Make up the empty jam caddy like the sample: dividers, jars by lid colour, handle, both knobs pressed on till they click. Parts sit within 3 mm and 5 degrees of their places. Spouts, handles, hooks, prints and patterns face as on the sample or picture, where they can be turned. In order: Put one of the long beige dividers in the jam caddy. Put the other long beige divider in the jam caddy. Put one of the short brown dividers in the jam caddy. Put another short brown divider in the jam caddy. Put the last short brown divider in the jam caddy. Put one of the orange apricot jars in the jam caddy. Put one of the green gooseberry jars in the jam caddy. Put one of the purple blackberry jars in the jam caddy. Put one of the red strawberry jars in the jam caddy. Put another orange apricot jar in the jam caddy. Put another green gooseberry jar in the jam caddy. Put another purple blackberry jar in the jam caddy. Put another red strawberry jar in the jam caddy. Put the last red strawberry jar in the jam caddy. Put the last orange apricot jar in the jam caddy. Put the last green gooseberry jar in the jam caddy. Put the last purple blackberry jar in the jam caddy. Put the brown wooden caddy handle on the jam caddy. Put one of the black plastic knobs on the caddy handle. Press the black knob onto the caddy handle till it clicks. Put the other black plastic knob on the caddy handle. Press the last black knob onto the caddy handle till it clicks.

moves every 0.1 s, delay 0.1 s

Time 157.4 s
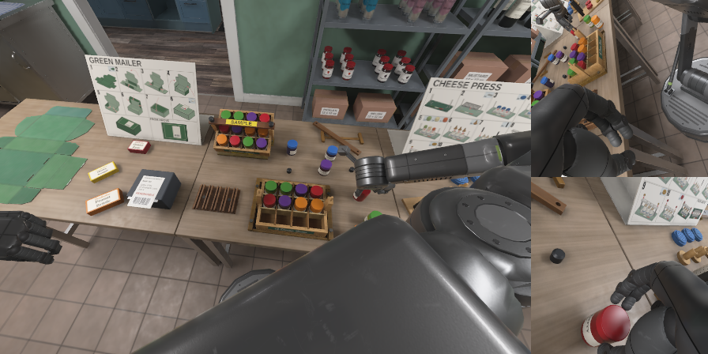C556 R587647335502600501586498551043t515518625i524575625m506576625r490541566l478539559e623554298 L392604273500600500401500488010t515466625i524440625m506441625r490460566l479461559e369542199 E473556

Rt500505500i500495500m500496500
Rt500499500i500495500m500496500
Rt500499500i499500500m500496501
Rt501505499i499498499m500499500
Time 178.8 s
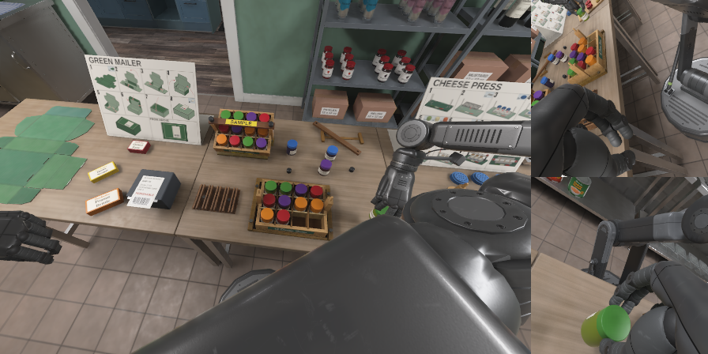C556 R586629310499600498472498404034t515522624i524571625m506570625r490540559l479540553e627542284 L392604273500600500401500488010t515466625i524440625m506441625r490460566l479461559e368542199 E473556

R454468500500480500500
R446479500500479500500
R442489500499480500500r500501499l500501499
R440495500499480500500
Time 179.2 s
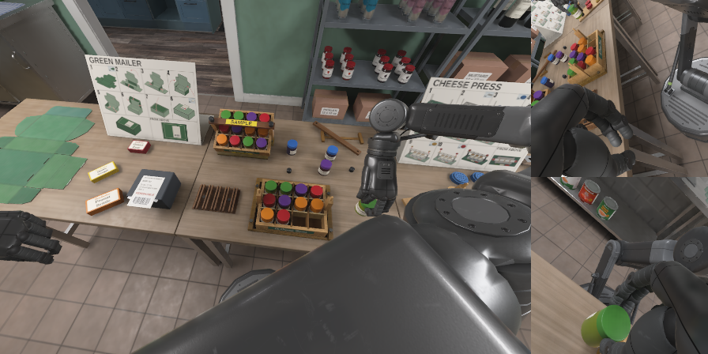C556 R569620310500600498497498400034t515522624i524571625m506571625r490541557l478541552e625546293 L392604273500600500401500488010t515466625i524440625m506441625r490460566l479461559e369542199 E473556

R440499500500480500500e459530560
R441501499500480500500r500501499
R443505499500480500500
R445513498500480501500
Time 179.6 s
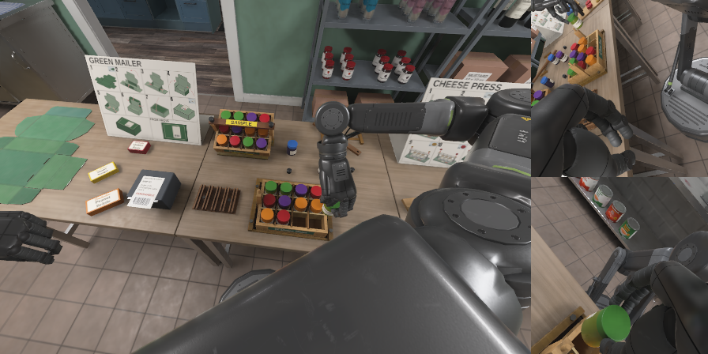C556 R542621310501600498529497404034t515522624i524571625m506571625r490542556l478542551e604562322 L392604273500600500401500488010t515466625i524440625m506441625r490460566l479461559e369542199 E473556

R457519499500480501500
R475522499500481501500
R490518499500486500500
R498509499500493500500
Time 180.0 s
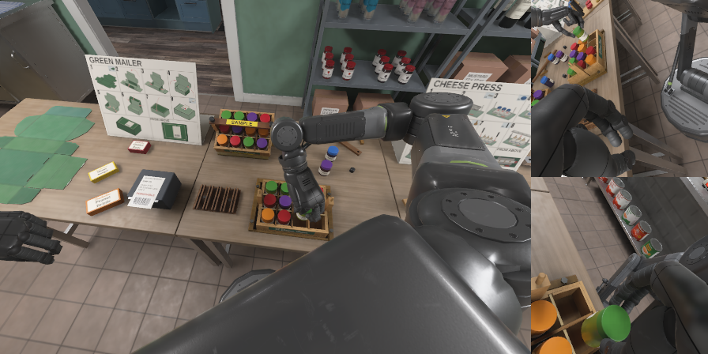C556 R530629309502600498553497415034t515522624i524571625m506571625r490542556l478542551e587571331 L392604273500600500401500488010t515466625i524440625m506441625r490460566l479461559e369542198 E473556

hold
hold
hold
hold
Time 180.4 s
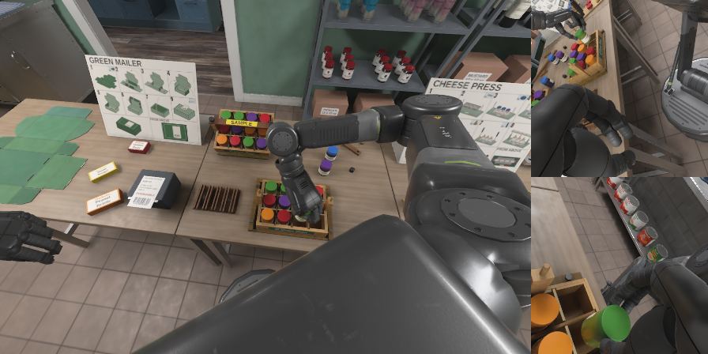C556 R529630310502600498554497416034t515522624i524571625m506571625r490542556l478542551e586572332 L392604273500600500401500488010t515466625i524440625m506441625r490460566l479461559e369542199 E473556

hold
R501499499
R502499499
hold
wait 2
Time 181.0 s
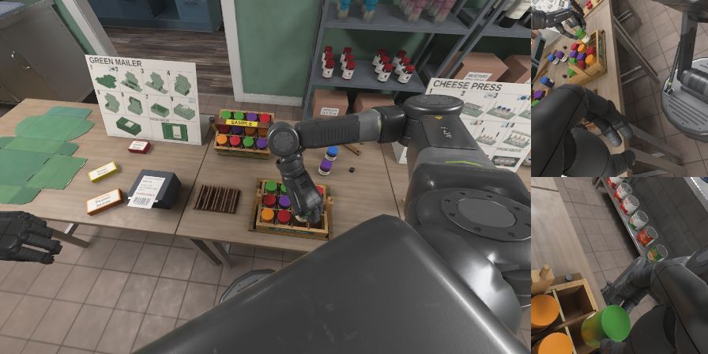C556 R530630309502600498554497416034t515522624i524571625m506571625r490542556l478542551e587571331 L392604273500600500401500488010t515466625i524440625m506441625r490460566l479461559e369542199 E473556

R501509499
R501519499500500501500
R500528499
R500530500
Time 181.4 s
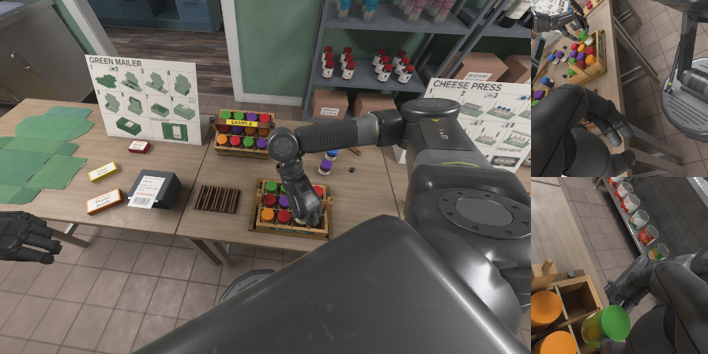C556 R530635309501600498554498416034t515522624i524571625m506571625r490542556l478542551e587573331 L392604273500600500401500488010t515466625i524440625m506441625r490460566l479461559e369542199 E473556

R501526500
R501518500
R500509500
hold
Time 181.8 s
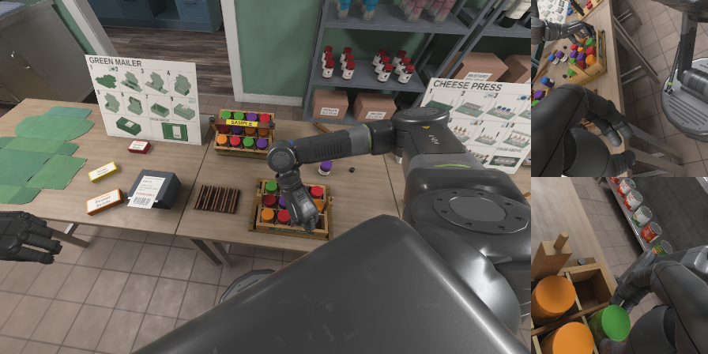C556 R530646309501600498554497416034t515522624i524571625m506571625r490542556l478542551e585578330 L392604273500600500401500488010t515466625i524440625m506441625r490460566l479461559e369542199 E473556

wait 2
R501499500t501509499i500496500m500496499
Rt501500500i500499500m500499500
Rt500499500i500501500m500501500
Rt500499500i500502500m500502500
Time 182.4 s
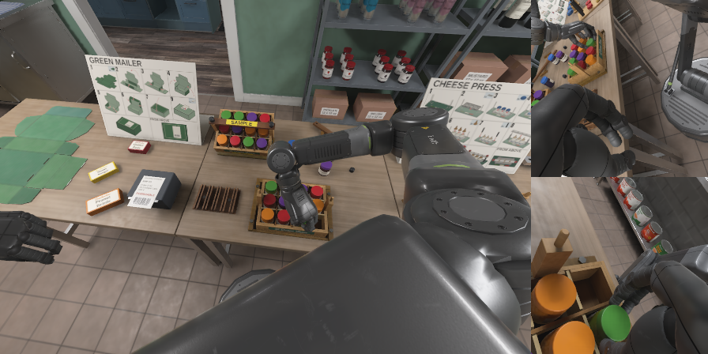C556 R530646309501600498554498416036t515520625i524571626m506571626r490542556l478542551e585578330 L392604273500600500401500488010t515466625i524440625m506441625r490460566l479461559e369542199 E473556

Rt500499500i500503500m500503500
Rt500498500i500503500m500503500
Rt500496500i500504500m500505500r500500503l501498502
Rt500497500r500499504l501498503
Rr500497504l500498505
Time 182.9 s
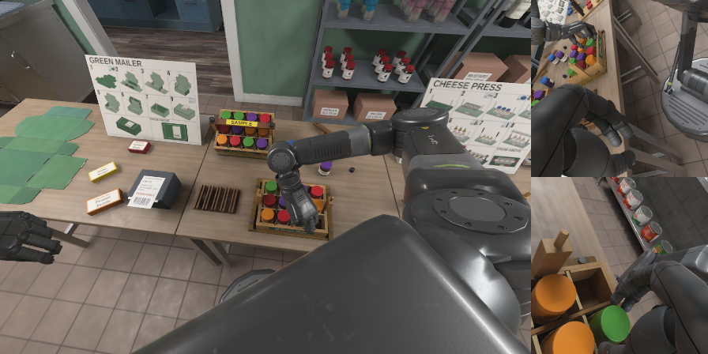C556 R530646309501600498554498416045t515516625i524576626m506577626r490542559l479540553e585578330 L392604273500600500401500488010t515466625i524440625m506441625r490460566l479461559e369542199 E473556

Rr500499505l500499504
R501494500
R501483501r500500504l501500502e502490503
R507479512500503500500
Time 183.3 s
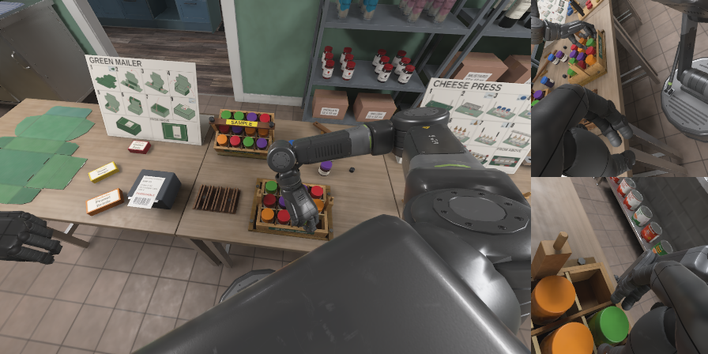C556 R530644309501600498554498416046t515516625i524577626m506578626r490541563l478539557e585578330 L392604273500600500401500488010t515466625i524440625m506441625r490460566l479461559e369542199 E473556

R516484528500509500500r500500502l500500502
R524492541500514500500l500500502
R527497547500517500500
R528499549500519500500r500500501
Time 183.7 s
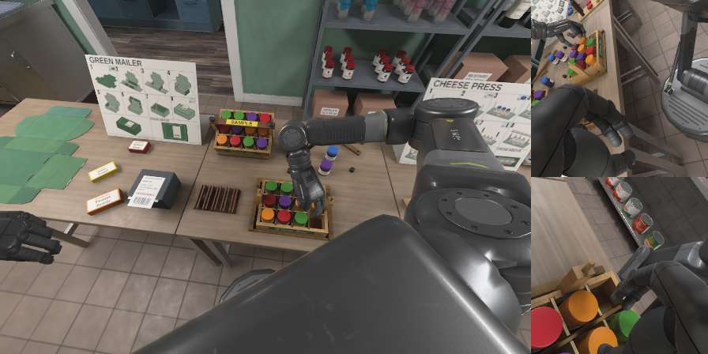C556 R537638321501600498542498409046t515516625i524577626m506578626r490540565l479539559e592571328 L392604273500600500401500488010t515466625i524440625m506441625r490460566l479461559e369542199 E473556

R528500548500519500500
R527499548500519500500
R527499548500519499500
R526499548501519499500e499495502
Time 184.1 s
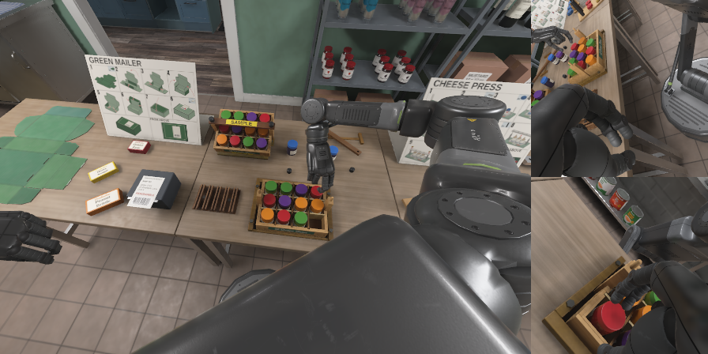C556 R549638344500600497512497401046t515516625i524577626m506578626r490540566l479539560e598568325 L392604273500600500401500488010t515466625i524440625m506441625r490460566l479461559e369542199 E473556

R525500545501518500500
R522500539501517500500
R517499530500514500500
R510499518501509499500
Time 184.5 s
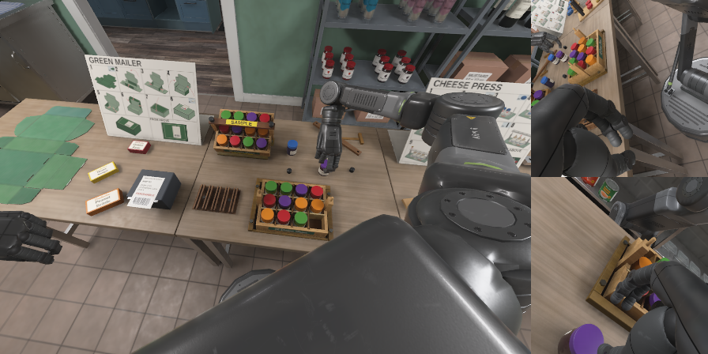C556 R558638360499600497488497401046t515516625i524577626m506578626r490540566l479539560e596567326 L392604273500600500401500488010t515466625i524440625m506441625r490460566l479461559e369542198 E473556

R504499507501504499500
hold
hold
hold
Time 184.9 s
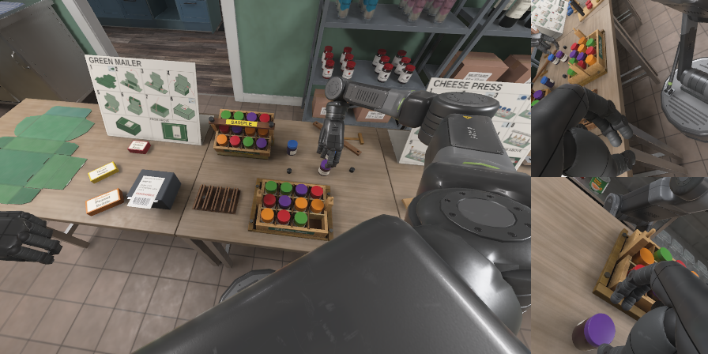C556 R559638362500600497484497401046t515516625i524577626m506578626r490540566l479539560e596567327 L392604273500600500401500488010t515466625i524440625m506441625r490460566l479461559e369542198 E473556

hold
R500509500
R500518500
R500521500
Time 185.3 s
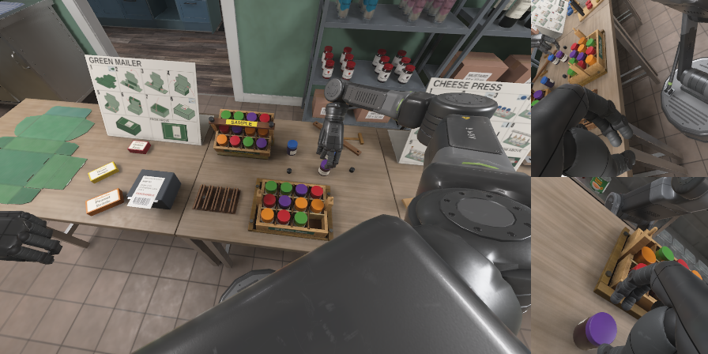C556 R559642362500600497484497401046t515516625i524577626m506578626r490540566l479539560e594569327 L392604273500600500401500488010t515466625i524440625m506441625r490460566l479461559e369542198 E473556

R500517500
R500510499
R500503499
R501499500500500501500
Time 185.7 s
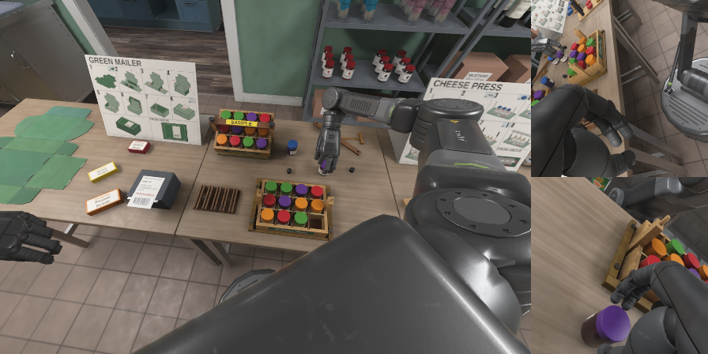C556 R559647362500600497484497401046t515516625i524577626m506578626r490540566l479539560e593571327 L392604273500600500401500488010t515466625i524440625m506441625r490460566l479461559e369542198 E473556

hold
R500499499
Rt500506500i499494500m500495500
hold
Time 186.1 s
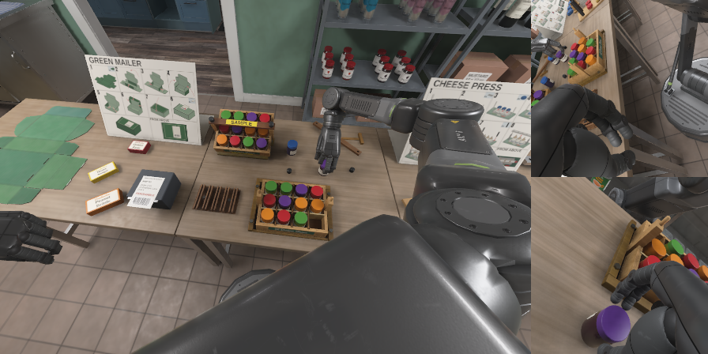C556 R559647362499600497484497401046t515516625i524577626m506578626r490540566l479539560e593571327 L392604273500600500401500488010t515466625i524440625m506441625r490460566l479461559e369542198 E473556

Ri500494500m500495500
Rt500505500i500494500m500494500
Rt500500499i500499500
Rt500501500i500498500m500499500
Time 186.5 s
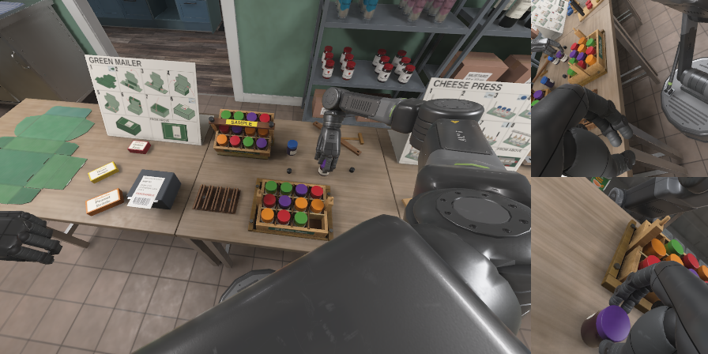C556 R559647362499600497484497401037t514519625i524571626m506571626r490540566l479539560e593571327 L392604273500600500401500488010t515466625i524440625m506441625r490460566l479461559e369542198 E473556

Rt501509499i499495499m500498499r500500499l500500499
Rt502516497i499493498m500496498r500500497l501500497
Rm500495498
Rt501515497i499492498m500493498r500500497
R500492499i499491498r500500497l501500497
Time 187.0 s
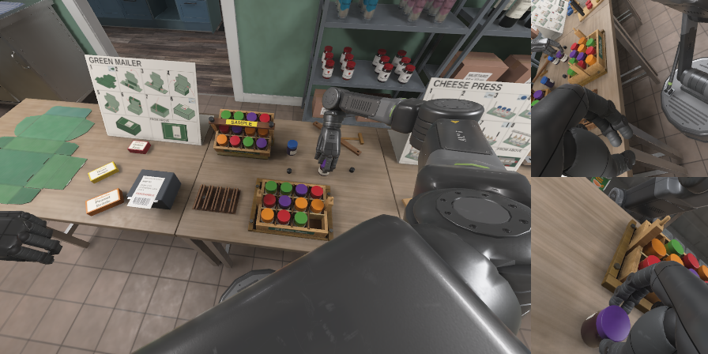C556 R559647362499600497484497401034t515521624i524571626m506571625r490540564l479539557e593571327 L392604273500600500401500488010t515466625i524440625m506441625r490460566l479461559e369542198 E473556

R500480499i499490498
R495468494500497500500t501515497r500500497
R488459484500492500500r499500497l500500498e511482497
R479463472500487499500t502518496i499490498m500492498l500500498
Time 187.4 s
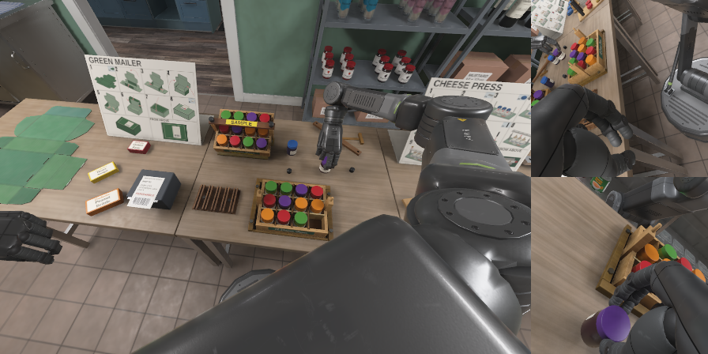C556 R559640361499600497486497401034t515521625i524570626m506570625r491540561l480539555e595569327 L392604273500600500401500488010t515466625i524440625m506441625r490460566l479461559e369542198 E473556

R471475461500483499500t502519495m500491497r500501497l500501498
R468489453500481500500r500501498
R472495448499480500500i498489497l500501499
R480499445499479500500t502519496r500501499l500501499
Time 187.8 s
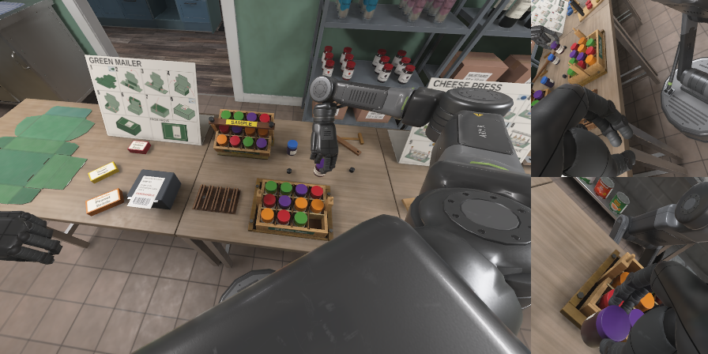C556 R548630347500600498508498400034t515521624i524570626m507570625r490541558l479540552e598565326 L392604273500600500401500488010t515466625i524440625m506441625r490460566l479461559e369542199 E473556

R487499442499479500500
R494499441500480501500e504500497
R499499442500481501500i499490498r499501499l500501499e502500498
R503499450499483500500
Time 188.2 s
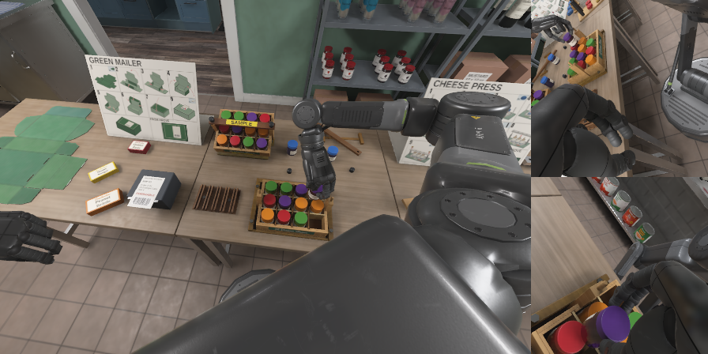C556 R542630324501600498537498407034t514521624i524569625m507570625r490542557l479541551e599566325 L392604273500600500401500488010t515466625i524440625m506441625r490460566l479461559e369542198 E473556

R503499462499487500500
R502499476499493500500
R501500490499497500500
hold
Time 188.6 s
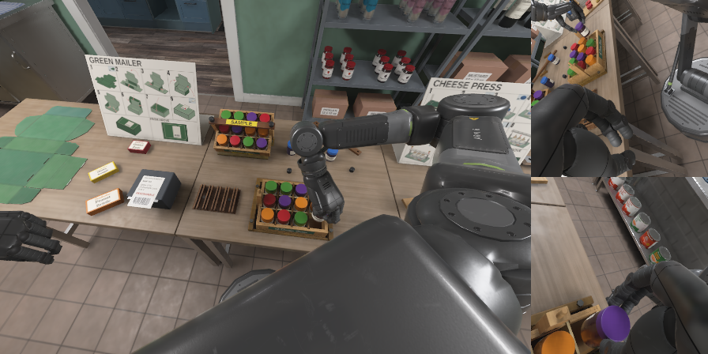C556 R542629308501600499554498416034t514521624i525570626m507570625r490542556l478542551e599567325 L392604273500600500401500488010t515466625i524440625m506441625r490460566l479461559e369542199 E473556

hold
hold
R500509499500503500500
R500520499500505500500
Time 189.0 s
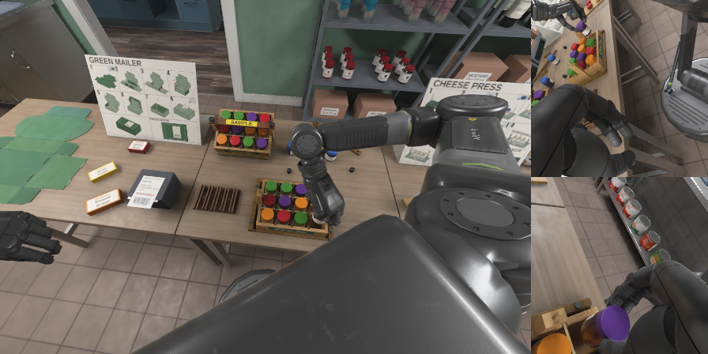C556 R542630307502600498554497416034t514521624i525570626m507570625r490542556l478542551e599567325 L392604273500600500401500488010t515466625i524440625m506441625r490460566l479461559e369542199 E473556

R501528500
R501531500
R500526500
R500519500
